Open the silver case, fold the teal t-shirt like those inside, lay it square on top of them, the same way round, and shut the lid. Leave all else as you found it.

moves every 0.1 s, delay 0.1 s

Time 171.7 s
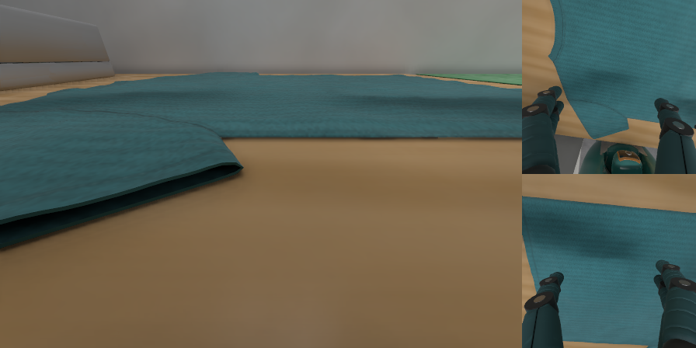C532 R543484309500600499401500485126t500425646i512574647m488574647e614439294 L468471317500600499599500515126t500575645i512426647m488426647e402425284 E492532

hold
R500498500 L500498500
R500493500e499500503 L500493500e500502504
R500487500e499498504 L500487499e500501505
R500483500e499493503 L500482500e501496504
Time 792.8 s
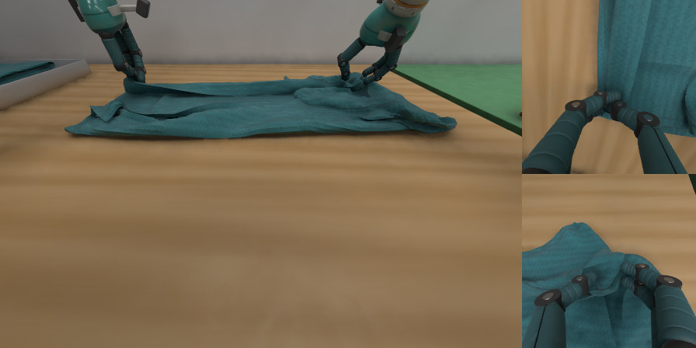C542 R554532371499583556600500502025t500479643i512522645m488521645e599503282 L429532364501599516516516403000t500499643i512508642m488489645e395469288 E500542

hold
hold
Rt500497501
R500499500
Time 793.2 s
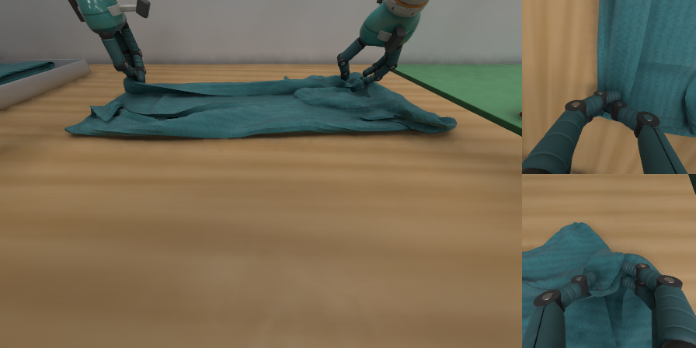C542 R554532371499583556600500502036t500473645i512526646m488526647e599503282 L429532364501599516516516403000t500499643i512508642m488489645e395469288 E500542

R500498500
R500496500
R500496500
R500497500
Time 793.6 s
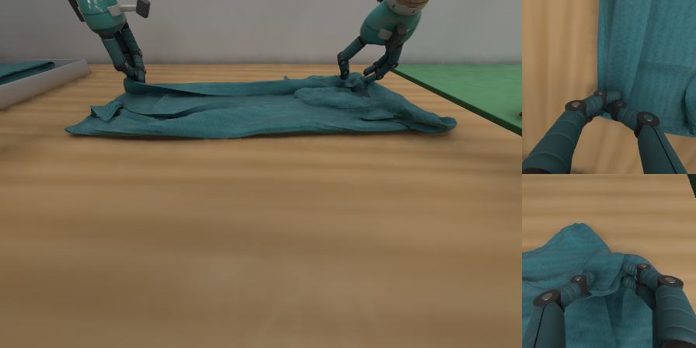C542 R554531371499583556600500502038t500472646i512527646m488527647e599503282 L429532364501599516516516403000t500499643i512508642m488489645e395469288 E500542

hold
hold
hold
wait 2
R500494500499500500500 L500496502501501501500
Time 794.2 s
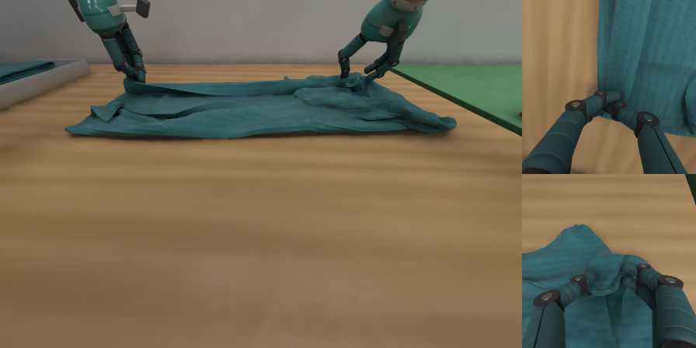C542 R554530371499583556600500502038t500472646i512527646m488527647e599503282 L429532364501599516516516403000t500499643i512508642m488489645e395469288 E500542

R500488500 L500493504502501502500
R500483501498500500500 L500491506502501502500
R499483502 L499491506502502502500
R498486503498500500500 L499491508502502502500
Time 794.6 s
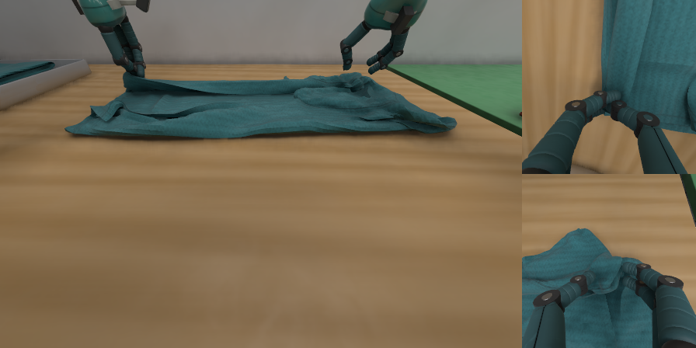C542 R554524371499584554600500502038t500472646i512527646m488527647e599499284 L429529366499598519514519403000t500499643i512508642m488489645e396467288 E500542

R497491503498500500500 L499493509503502503500
R495495507497500500500 L500495511504502502500
R493498511496501499500 L499497513505502501500
R490500516496501498500 L499498515506502500500
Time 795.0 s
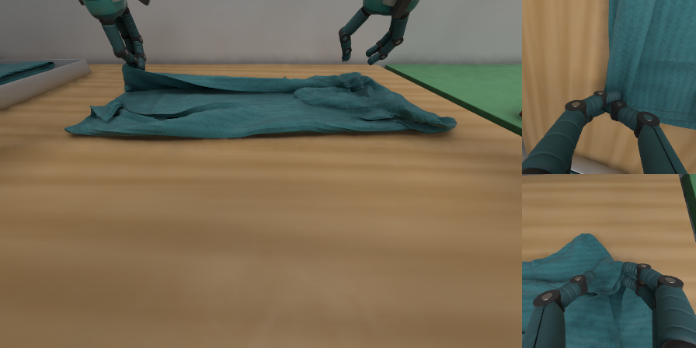C542 R552522374500586550600499501038t500472646i512527646m488527647e594496289 L428527371497597524511524404000t500499643i512508642m488489645e398466290 E500542

R488500519496501498500 L499498515506502500500
R487500522496501498500 L499498516506502501500
R488500522497501498500 L499499516506502501500
R489501519497501498500 L499500515506503501500
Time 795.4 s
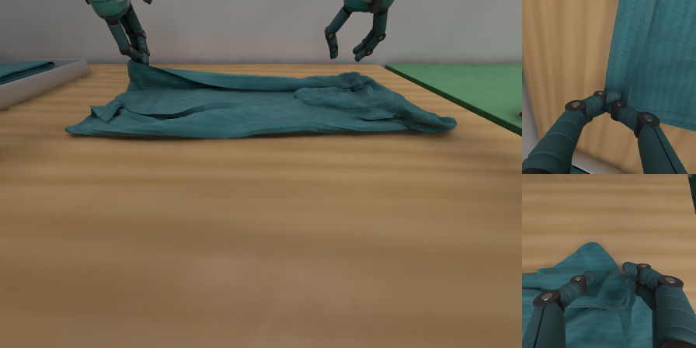C542 R547522383503589545600496500038t500472646i512527646m488527647e583491296 L428526378497594533507533406000t500499643i512508642m488489645e399467291 E500542

R490501516 L499501514506503500500
R490504514 L499502513505502500500
R492509512 L499503513505502500500
R493511511 L500504512505502501500
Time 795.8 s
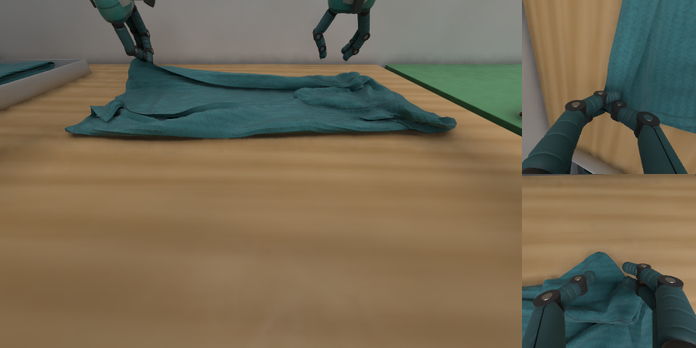C542 R543524389504590544600496499038t500472646i512527646m488527647e574487299 L428526384498592540504540408000t500499643i512508642m488489645e401468292 E500542

R494512510 L499504510504502501500
R495511508500500500500 L499504509504502500500
R496510506 L499504508503501500500
R497505503 L500502504502500500500
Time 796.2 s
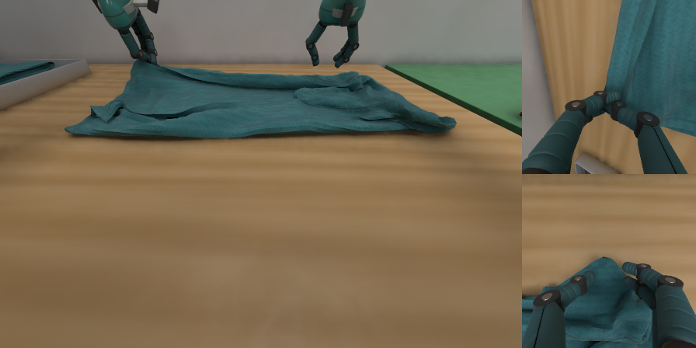C542 R540529393504590544600496499038t500472646i512527646m488527647e569487300 L427528388499589545502545411000t500499643i512508642m488489645e402470292 E500542

hold
hold
L500500500
hold
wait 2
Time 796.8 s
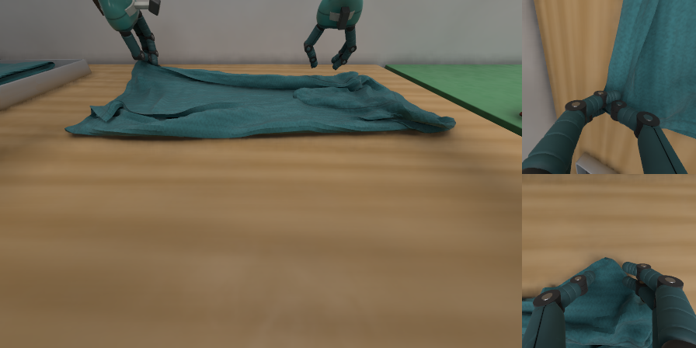C542 R540529393504590544600496499038t500472646i512527646m488527647e569487300 L427528389499589546502546411000t500499643i512508642m488489645e402470292 E500542

L500500500
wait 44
R499504501
R499508501
R498509501
R498509501
R498509500
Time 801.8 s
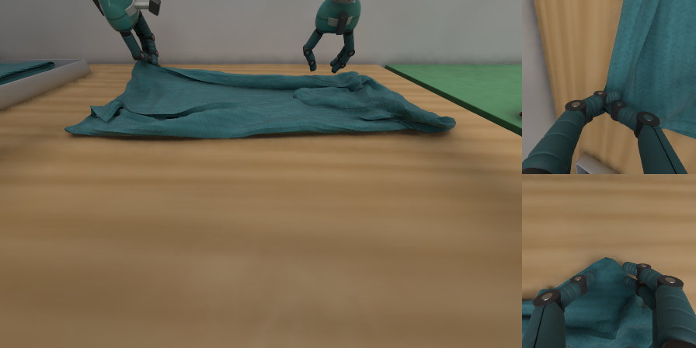C542 R539532393504590544600496499038t500472646i512527646m488527647e567488300 L427528389499589546502546411000t500499643i512508642m488489645e402470292 E500542

R498510500
R498509500
R498508500
R499505500
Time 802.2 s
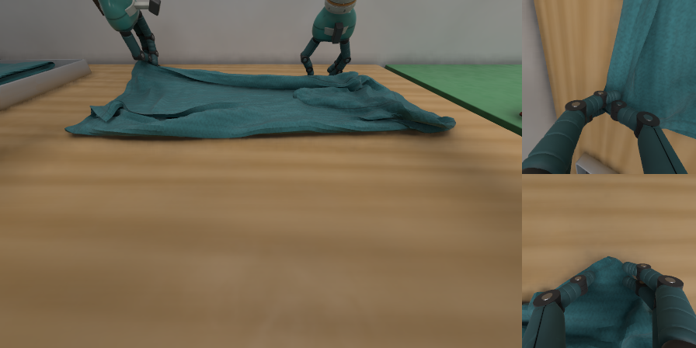C542 R539536393504590544600496499038t500472646i512527646m488527647e566489300 L427528389499589546502546411000t500499643i512508642m488489645e402470292 E500542

hold
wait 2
R500501500
R500502500
R500503500
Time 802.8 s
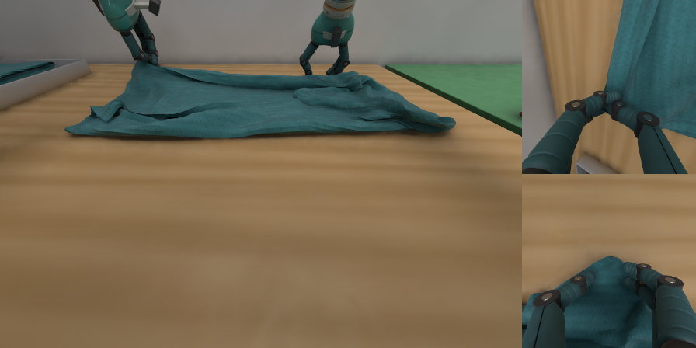C542 R538537393504590544600496499038t500472646i512527646m488527647e566490299 L427528389499589546502546411000t500499643i512508642m488489645e402470292 E500542

R500503500
R500503500
R500504500
hold
hold
